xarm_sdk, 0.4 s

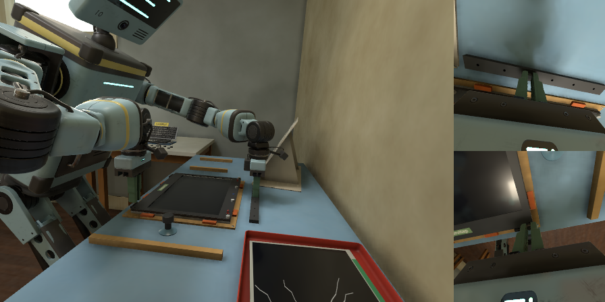R 297 -170 46, -1 0 -100, 1 -100 0, 8. L 626 29 18, 0 0 -100, 0 -100 0, 8. Base. Camera 619 -767 311, -12 97 -19, 99 13 5
right.set_servo_cartesian([297.2, -169.5, 46.2, -179.9, 0.4, 0.3])
right.set_gripper_position(63)
left.set_servo_cartesian([626.3, 29.1, 17.9, -179.9, -0.2, 0.0])
left.set_gripper_position(65)
base.move(0.0, 0.0, 0.0)

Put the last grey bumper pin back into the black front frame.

right.set_servo_cartesian([297.2, -169.6, 46.2, -179.9, 0.4, 0.3])
right.set_gripper_position(0)
left.set_servo_cartesian([626.2, 29.0, 27.9, -179.9, -0.2, 0.0])
left.set_gripper_position(2)
base.move(0.0, -0.1, 0.0)
